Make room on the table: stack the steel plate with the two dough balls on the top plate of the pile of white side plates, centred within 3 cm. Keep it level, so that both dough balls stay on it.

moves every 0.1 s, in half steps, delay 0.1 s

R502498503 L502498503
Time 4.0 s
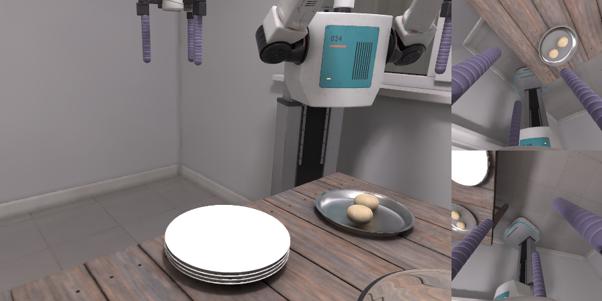C516 R475513440500600500402500479116e565438479 L610513408500600500402500479116e646438500

R508498502
R518500498499498498489
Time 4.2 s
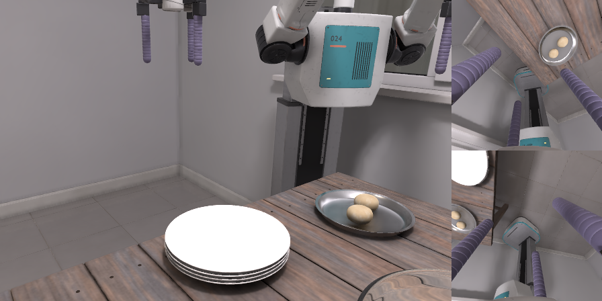C516 R475514440500600500402500479116e565438479 L610513408500600500402500479116e646439500

R538506492499496498500
R561514486496494498500
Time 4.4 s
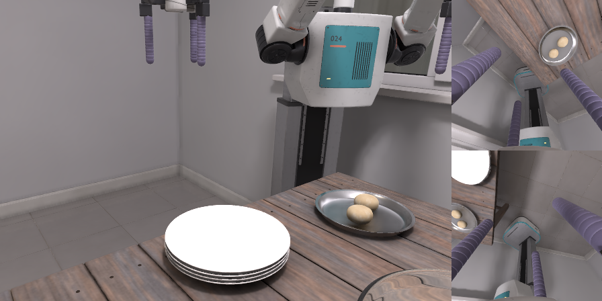C516 R479514438501600500403501477116e567439480 L610513408500600500402500479116e646439500

R557514489e532504512
R528506496499498498500e504484517
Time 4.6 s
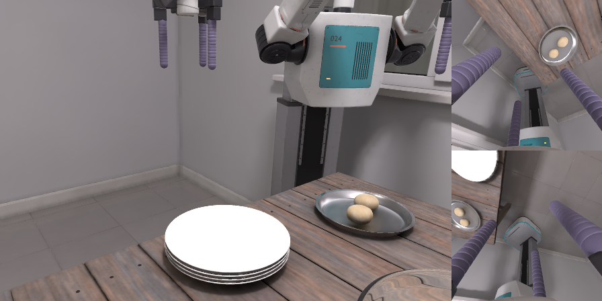C516 R485516437501600499403501476105e570440480 L610513408500600500402500479116e646439500

Re482472519
R498496504e477472520
